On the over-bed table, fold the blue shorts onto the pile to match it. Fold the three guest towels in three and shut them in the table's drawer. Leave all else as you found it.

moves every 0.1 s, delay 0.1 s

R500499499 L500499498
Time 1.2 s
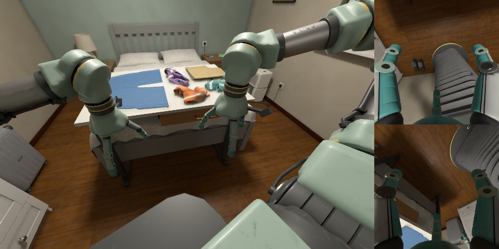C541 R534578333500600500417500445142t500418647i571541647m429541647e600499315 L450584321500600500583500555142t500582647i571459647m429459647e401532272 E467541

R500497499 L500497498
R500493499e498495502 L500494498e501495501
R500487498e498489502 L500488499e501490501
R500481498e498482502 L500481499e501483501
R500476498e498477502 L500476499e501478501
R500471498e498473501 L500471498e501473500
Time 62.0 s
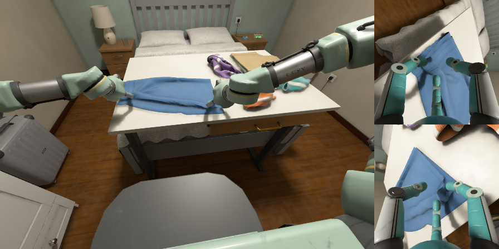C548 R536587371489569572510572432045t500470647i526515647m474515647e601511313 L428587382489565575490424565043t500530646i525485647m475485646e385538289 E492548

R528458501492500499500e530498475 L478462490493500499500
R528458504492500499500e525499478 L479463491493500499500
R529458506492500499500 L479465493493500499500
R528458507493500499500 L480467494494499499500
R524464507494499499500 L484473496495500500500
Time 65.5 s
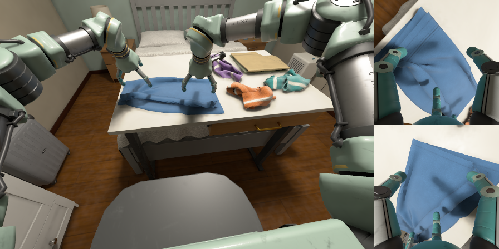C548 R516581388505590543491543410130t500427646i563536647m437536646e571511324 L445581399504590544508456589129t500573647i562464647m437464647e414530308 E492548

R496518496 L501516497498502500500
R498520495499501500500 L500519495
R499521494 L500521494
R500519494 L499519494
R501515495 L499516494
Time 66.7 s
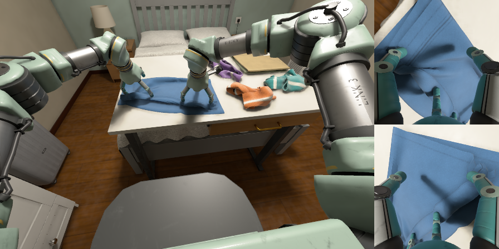C548 R515594386506591542489542410130t500427646i563536647m437536646e569517327 L445593398505591542510458590129t500573647i562464647m437464647e412537308 E492548

R499501489 L499501490
R498500487 L499501487
R498500485500499500500 L498500486
R498499485 L498499485
R499499484 L498499485
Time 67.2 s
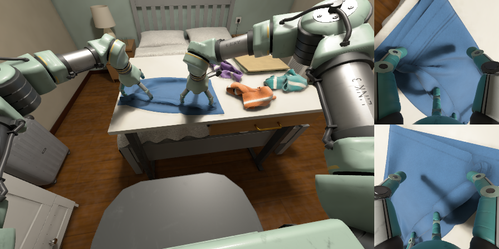C548 R514594382505590542490543410130t500427646i564536647m437536646e571516326 L445594394505591542510458590129t500573647i563464647m437464647e409537307 E492548

R499499485 L499499484i501499499
R499499484 L498499484i501498499
R498499485i500501500 L498498484
R499498487 L499499486
R499499490 L500499489
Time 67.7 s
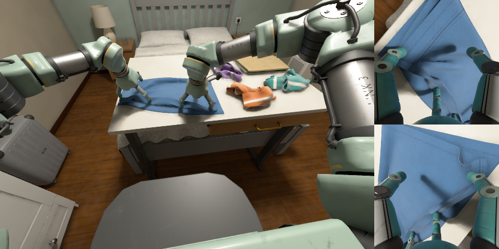C548 R514594376505590542490543410130t500427646i563537647m437536646e572515325 L444594388505591542510458590130t500573647i563464646m437464647e403536303 E492548

R500499493 L500499493i500500501
hold
Ri500499500
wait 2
R500497494 L500497493i500500499
R499495487 L499495487
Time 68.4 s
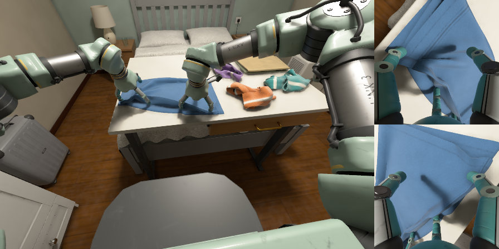C548 R513594373505590542490543410130t500427646i563536647m437536646e572514325 L443594385505591542510458590130t500573647i563463647m437464647e401536302 E492548

R497491477 L499492477
R496489470 L499489470
R496487467 L498487466
R497487468e499486494 L496486468
R500485476e500486493 L493485475
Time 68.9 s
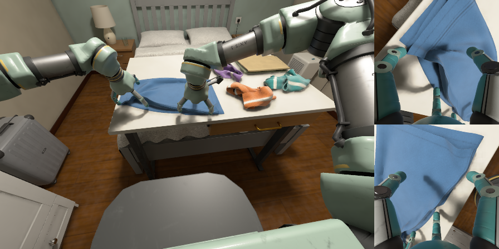C548 R512591364505590542490543410130t500427646i563536647m437536646e573511323 L443591376505591542510458590130t500573647i563464646m437464647e395533297 E492548

R503485483 L489485483500500500500
R507483489 L486484489
R509482492 L485483491
R511480494 L485482491
R514480496 L484482490
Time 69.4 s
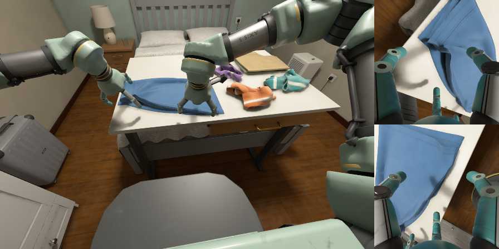C548 R514585357505590542490543410130t500427646i563536647m437536646e575504320 L438585368505590542510457590130t500573647i563464646m437464647e388529291 E492548

R516478498 L484481491
R519478500 L483481491
R522476503 L483479492
R525476505 L483479493
R528474508 L483478493
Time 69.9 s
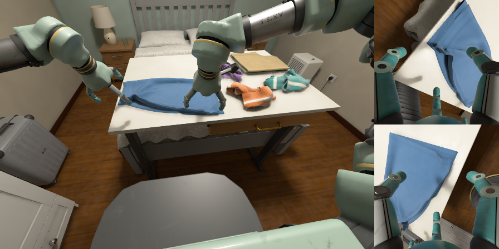C548 R521576357504591542490543410130t500427646i563536647m437536646e583500315 L431577365505590542510457590130t500573647i563464646m437464647e384526285 E492548

R531473510 L482478494
R535471513 L481477494
R537471515 L481477495
R534475514 L484479496
R527480512 L487483497
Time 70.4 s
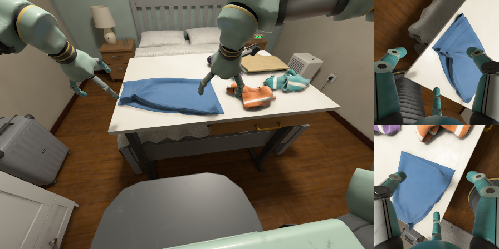C548 R534564362504591542490542410130t500427646i563536647m437536646e595498308 L422568363505590542510457590130t500573647i563464646m437464647e380522279 E492548

R517488507 L493490498
hold
hold
hold
L504499505t500496500i495503500m504502500
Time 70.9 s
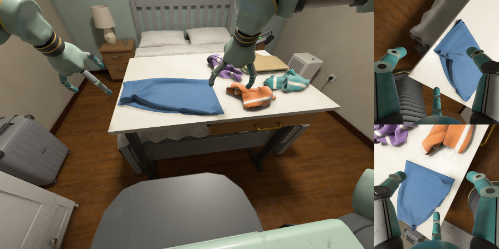C548 R541559365504591542490542410130t500427646i563536647m437536646e599497305 L419564362505591542510458590130t500573647i563464646m437464647e380521277 E492548

R500498499 L509499513t500488500i489506500m511506500
L514500524i489506500
L518501532t500492500i489506500m510506500
L519503535500499501500t500496500i489507500m511506500
L520505534t500496500i489507500m511506500
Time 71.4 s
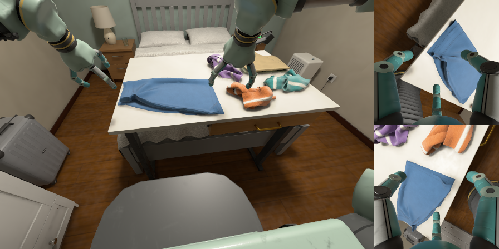C548 R541559365505590542490543410130t500427646i563536647m437536646e599497305 L423565371505591542510458590103t500561647i550471646m449470646e385520284 E492548

L518506531t500494499i489506500m511506500
L517507528501499500500t500492499i495502500m504503500
L516509526t500491500i496502500m504503500
L515510524501498500500t500491500m503502500
L513512522t500500501i498502500
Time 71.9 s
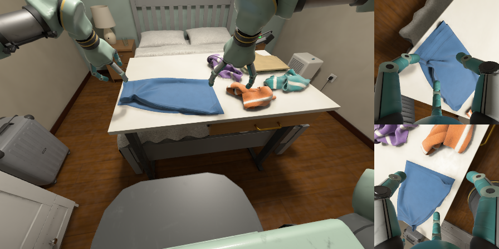C548 R541559365505590542490543410130t500427646i563536647m437536646e599497305 L431568385504591542509458590079t500550646i539477646m460477647e397522296 E492548

L512512520t500493499i488507498m512507498
L510513517t500497500i499500500m501500500
L509513514501499500500t500490499i491505499m509505499
L507514511t500499500i505497501m495497501
L506515508
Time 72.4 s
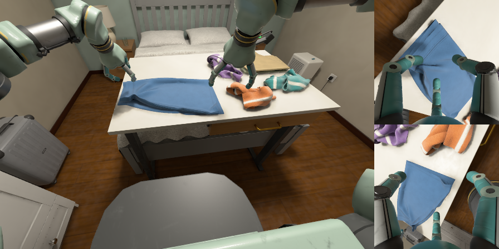C548 R541559365505590542490543410130t500427646i563536647m437536646e599497305 L435575393503591542507458590062t500542646i532481646m468481646e405526303 E492548

L505515505500499500500
L503517503
L502519501
L501522499
L501525498
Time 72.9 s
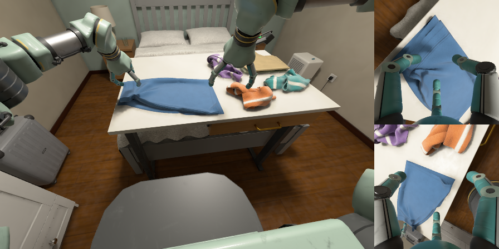C548 R541559365504590542490543410130t500427646i563536647m437536646e599497305 L437583396502591542506458591071t500544646i537478646m462478647e408530305 E492548

L500527497
L501524497
L501519496
L501510497
hold
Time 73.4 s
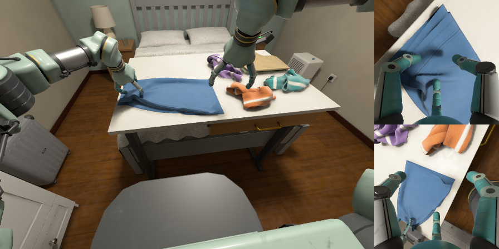C548 R541559365504591542490543410130t500427646i563536647m437536646e599497305 L438593395502591542506458590071t500544646i537478646m462478647e407537306 E492548

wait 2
L499500496
L499502493
L499504488
L499504484500499499500
L499503482
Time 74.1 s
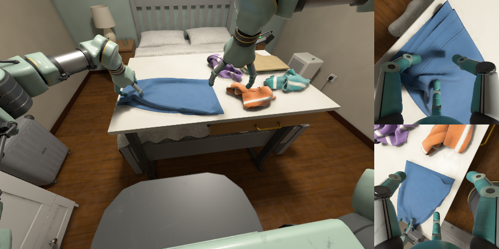C548 R541559365504591542490543410130t500427646i563536647m437536646e599497305 L437595393502591542506458590071t500544646i537478646m462478647e405538305 E492548

L498501481
L499500481500500500500
L499500481i501499500
L500499481
L500499481e490496492
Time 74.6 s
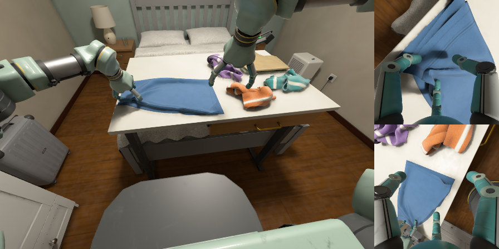C548 R541559365504591542490543410130t500427646i563536647m437536646e599497305 L437596386503591542505458590071t500544646i538479646m462478647e398537301 E492548

L500499481
L499499480i500498501
L500498480
L499496480
L500493481i500498500
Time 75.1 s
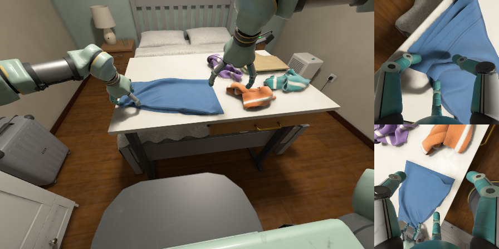C548 R541559365504591542490543410130t500427646i563536647m437536646e599497305 L437596378503591542505458590071t500544646i538478647m462478647e393535296 E492548

L499490483i500500499
L498488487
L496488491
L495487495
R500499499 L494487496
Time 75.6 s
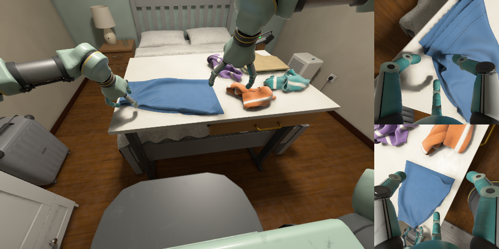C548 R541559365505591542490543410130t500427646i563536647m437536646e599497305 L436593371503591542505458590071t500544646i538478646m462478647e389533293 E492548

L495486496
L495486496
L495485496
L494484497
L494483497
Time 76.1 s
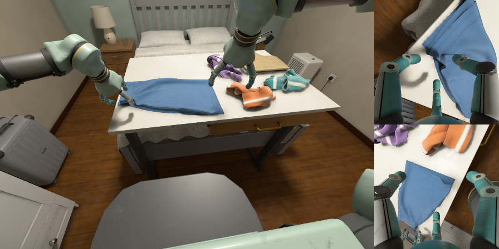C548 R541559365505590542490543410130t500427646i563536647m437536646e599497305 L434587370503591542505458590072t500544646i538478646m462478647e388530291 E492548

L495482497
L495482498
L495481498
L495480499
L495480499
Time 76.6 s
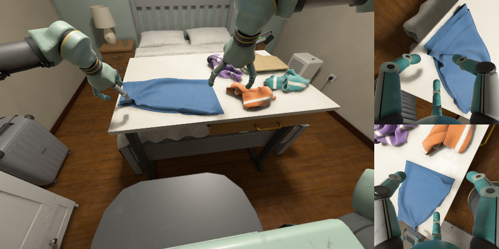C548 R541559365505591542490543410130t500427646i563536647m437536646e599497305 L432580369503591542505458591072t500544646i538478646m462478647e387527289 E492548

L495479499
L495478499
L495477500
L496477501
L497480501
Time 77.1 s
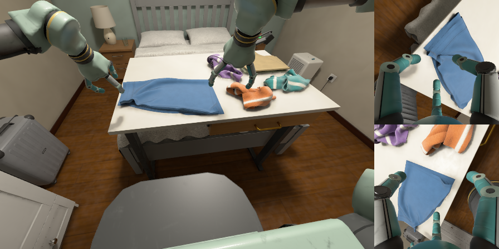C548 R541559365505590542490543410130t500427646i563536647m437536646e599497305 L429571369503591542505458590072t500544646i538478646m462478647e387522287 E492548

L497484501
hold
L499495499
hold
hold
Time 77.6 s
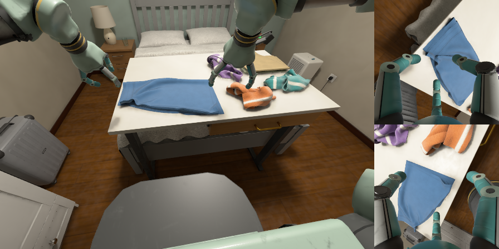C548 R541559365505590542490543410130t500427646i563536647m437536646e599497305 L428566370503591542505458591072t500544646i538478646m462478647e388519287 E492548

B503500496
B511500486
B522499471
L501501503 B533499456
B542498445
B548497437
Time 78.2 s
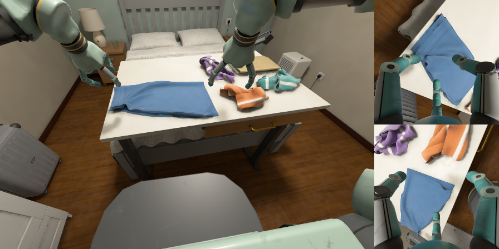C548 R541559366505590543490543410130t500427646i563536647m437536646e599498307 L428565371503590542505457590072t500544646i538478646m462478647e388520289 E492548

B550497434
B549497436
B544497443
B536498453
B525499466
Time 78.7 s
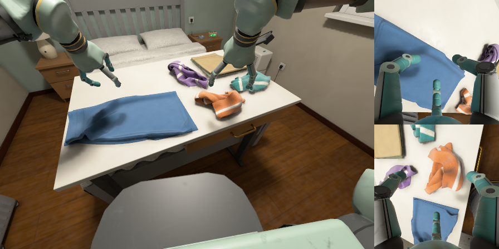C548 R541559365505591542490542410130t500427646i563536647m437536646e600497304 L428566370503591542505458591072t500544646i538478646m462478647e388519286 E492548

B513500482
hold
hold
hold
hold
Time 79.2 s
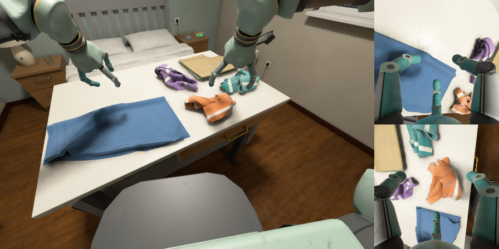C548 R541559365504590543490543410130t500427646i563536647m437536646e600497304 L428565369503591542505458590072t500544646i538478646m462478647e387519286 E492548

hold
hold
hold
hold
hold
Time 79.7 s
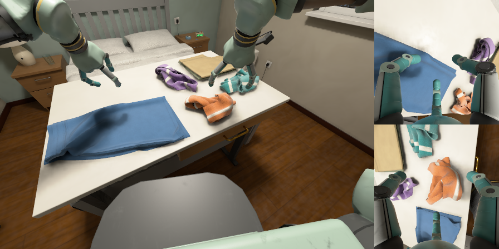C548 R541559365505591542490542410130t500427646i563536647m437536646e599497305 L428566370503591542505458591072t500544646i538478646m462478647e388519286 E492548

hold
hold
R495502497500498500500t500506500i495497500m506497500 L504501500500499500500t500502501i502499501m498499500
R488504493500496500500t500513500i490494500m511494500 L508503501499497500500
R479508489501494500500i490494500m511494500 L514506504498494500500t500502500i501500500
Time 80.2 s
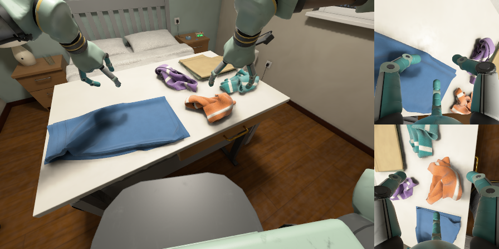C548 R541559365504591542490543410128t500428646i562536647m438536646e599497305 L428566370503591542505458591072t500544646i538477646m462478647e388519287 E492548

R473511486501492500500t500508500i490494500m511494500 L517508506497492499500m499499500
R469513485501491500500t500504500i489494500m511494500 L520510507497491499500
R468514484501490500500t500504500i489494500m511494500 L520510507497491499500
R468514484501490500500t500506500i490495500m505497500 L520510507497491500500
R468513484501490501500t500508500i496498500m504497500 L520510507497491500500
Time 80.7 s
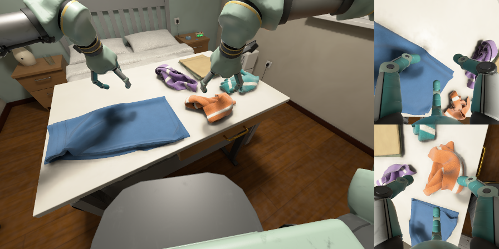C548 R529564360500590544501544410093t500441646i546526647m455526646e594498309 L435570373499592538494462592075t500546646i539477646m460477647e395520293 E492548

R468513484501490501500t500509500i497498500m503498500 L521510507497491500500
R468513484500490501500t500504500i499500500m501500500 L521510507497491499500
R468514484500490500500t500505500i488493499m512493499 L520510507497491499500
R468514484501490500500i499499500m501499500e477504512 L520511507498491499500
R467514484501490500500t500509499i490494498m510494498e475504512 L520511507498491500500
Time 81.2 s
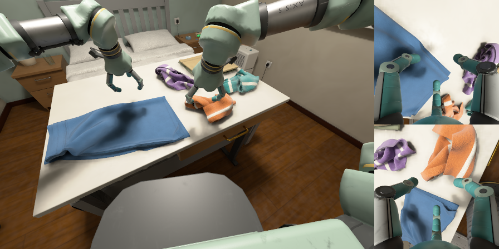C548 R515571353493590544515544412077t500451646i539523647m460523646e586500314 L444575377495594533481466592075t500546646i539477646m460477647e404521300 E492548

R467513484501490501500t500502500i505503500m496502500e475505511 L520511506497491500500
R468513484501490501500 L520510506497491500500
R468514485501490501500t500497501 L520510507497491499500
R468514485501490500500 L521510507497491499500
R468514485501490500500 L520510507497491499500
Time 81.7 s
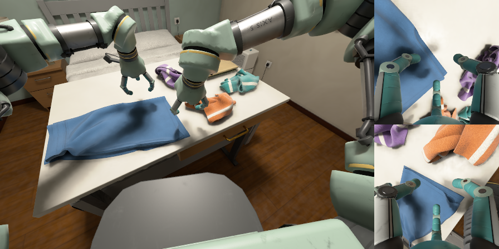C548 R501577347486589544527546415074t500455646i539522646m461522646e575501318 L453580380491596528469471590075t500546646i539477646m460477647e415523307 E492548

R468513484501490500500 L520510507497491499500
R469513484501490501500 L519510507498491499500
R473511486500492501500 L517508505498493500500
R480508489500494500500 L514506503499495500500
R488504494500496500500 L508503501499497500500
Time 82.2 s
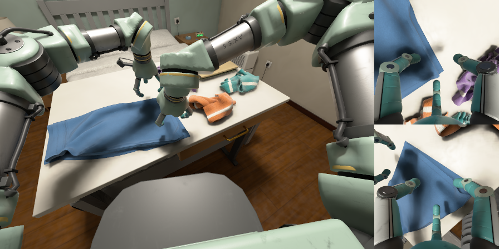C548 R487584340479588542539547421076t500454647i540523646m461522646e564505322 L461585383489597522456475586075t500546646i539477646m460477647e427526312 E492548

hold
hold
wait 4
R501499499
hold
hold
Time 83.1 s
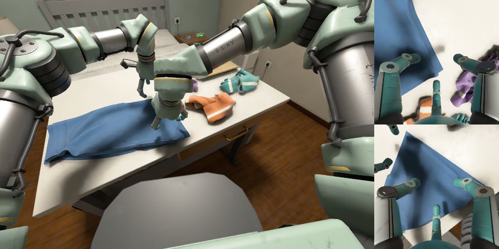C548 R484585339478588541542547422076t500454647i540523646m461522646e561506323 L463586384489597521454476585075t500546646i539477646m460477647e430527313 E492548

R500502499 L500501498
R499505498 L500505497
R498510497 L501510495
R498513497 L501513494
R498515497e493509505 L501514495
R499515498 L500515495
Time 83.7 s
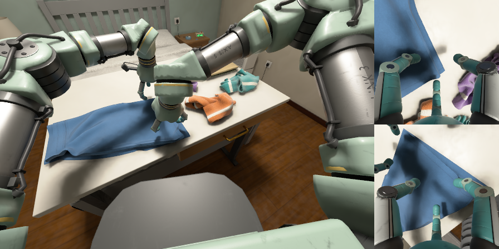C548 R483588339478588541542547422076t500454647i540523646m461522646e560508324 L463589383489597521454476585075t500546646i539477646m460477647e429529313 E492548

R499515498 L500516497
R500516498 L500516497
R500514498 L500513499
R500510499 L500510498
R500505499
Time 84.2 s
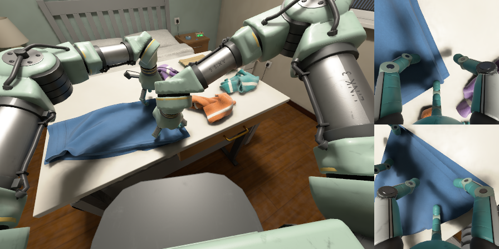C548 R483596338478588541542547422076t500454647i540523646m461522646e558512326 L463597382489597521454476585075t500546646i539477646m460477647e428533313 E492548

hold
Rm499501501 Li501499500
Ri499501501m499502501
hold
Rt500504500i496499501m504499501 Lt500496500i497501500m504501500
R499501499t500505500i495499500m505499500 L499501498t500495500i496502500m505502500
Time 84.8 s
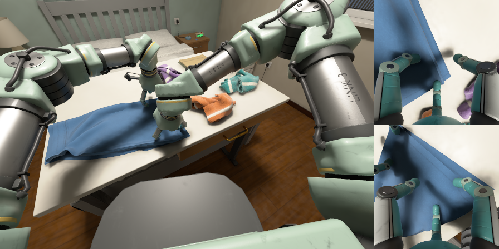C548 R483597338478588541542547422075t500454647i540522647m461522646e557513326 L463598382489597521454476585075t500546646i539478646m460478646e427534314 E492548

R498501498t500505500i495499500m505498500 L498501497
R498501497t500505500i495499500m505498500 L497501497t500495500i495502500m505502500
R498501497t500505500i495499500m505498500 L498501496t500495500
R498501496t500506500i495499500m505498500 L498501496t500495500i496502500m504502500
R498501496t500506500i495499500m505499500 L498501496t500495500i496502500m504501500
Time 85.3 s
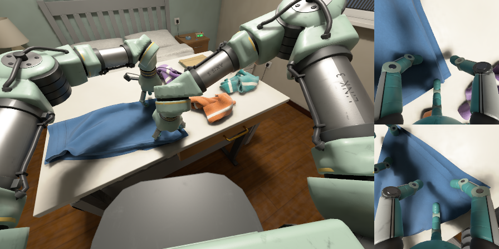C548 R482597338478588541542547422061t500462647i535518646m467518646e556513326 L462598381489597521454476585063t500538646i535481646m465481646e426534313 E492548

R498501496t500506500i495499500m505499500 L497501496t500495500i496501500m505501500
R498501497t500506500i495499500m505499500 L497501496t500495500i496501500
R498501497t500506500i495499500m504499500 L497501496t500495500i496501500m504501500
R498501496t500506499i495499500m504499500 L498501496t500495500m504501500
R498501496t500506499i495499500m504499500 L498501496t500496500i496501500m504501500
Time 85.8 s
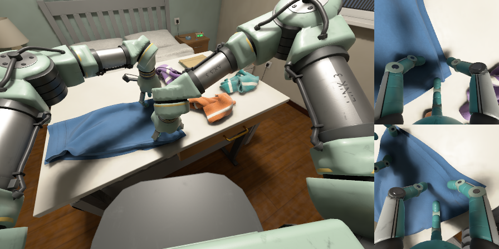C548 R481598336478588541542547422047t500471647i530515646m472515646e555513326 L462598380489597521454476585052t500531646i530483646m468483646e424533313 E492548

R498501496t500505500i495499500m504499500 L498501496t500496500m504501500
R498501496t500504500i495500500m504499500 L498501496t500496501i497501501m504501501
R498501496t500504500i495500500 L498501496t500496500i497501501m504501500
R498501496t500505500i495500500m503499500 L498501496t500495500i497501501m505501500
R498501496m503499501 L497502495t500494499i496501500m505501500
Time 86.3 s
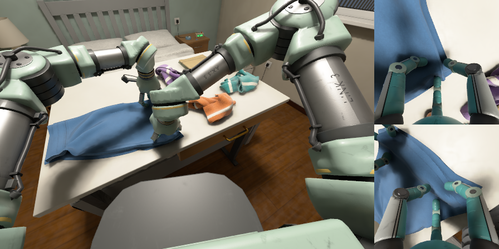C548 R480598335478588541542547422034t500479646i525512646m477512646e554514327 L461598379489597521454476585041t500524647i526486646m471486646e423533312 E492548

R498501496t500504500i495500500m503499501 L497502495t500495500i496502500
R498501496t500504500m503499501 L497502495t500495500i496501500m504501500
R498501496t500505500i496500500m504499500 L498501496t500496500i497501500m505500500
R498501496t500505500i495500500m504499500 L498501496t500495500i497501501m504500501
R498501496t500505500m504499500 L498501496t500495500i497501501m504500501
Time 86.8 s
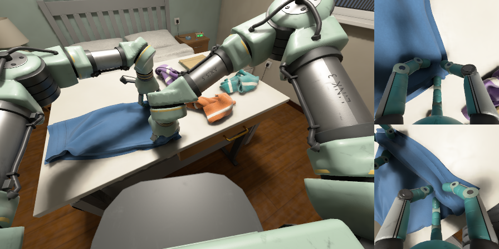C548 R479598334478588541542547422023t500485647i521509646m482509646e552514327 L460598377489597521454476585029t500517646i521489646m476488646e421533311 E492548

R498501496t500505500i495500501 L498502495t500495500m504501500
R498502496t500506500m504499501 L497502495t500495500i496502500m505501500
R498502495t500506499i494500500 L497502496t500495500i496502500m505501500
R498502495t500507499i493499499m504499500 L497502496t500495499i496501500m505501500
Rt500507499m505498500 L497502496t500494499i496502500m505501500
